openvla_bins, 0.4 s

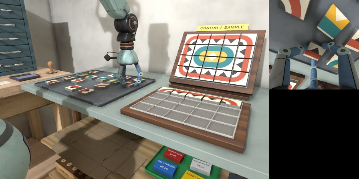R -29 -29 758, 2 95 32, 60 -27 75, 48, tips 0 -29 145, 30 16 146, -30 16 146. Base. Camera 229, -1 -95 -31

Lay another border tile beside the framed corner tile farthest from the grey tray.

137 104 108 128 128 128 60 128 128 128 128 128 128 128 128 128 128 128 128
